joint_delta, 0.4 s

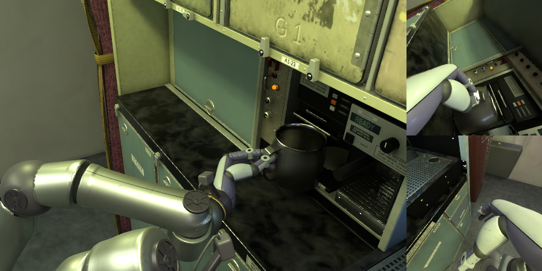R joints -47 -10 111 -42 95 152, 339 -247 53, 45 29 -84, -5 -94 -35, 106, tips 16 -12 136, 28 115 137, 5 116 138, -18 116 134. L joints -44 38 77 67 -67 26, 639 -10 133, 93 -32 20, -35 -93 14, 0, tips 16 -48 135, 23 -55 138, 5 -52 135, -12 -52 132. Camera 133 -429 586, 52 67 -53, 79 -61 2

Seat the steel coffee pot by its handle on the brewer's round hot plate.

R500500500500500499500 L540580340509565443500t506465480i498527485m500507496r500497502
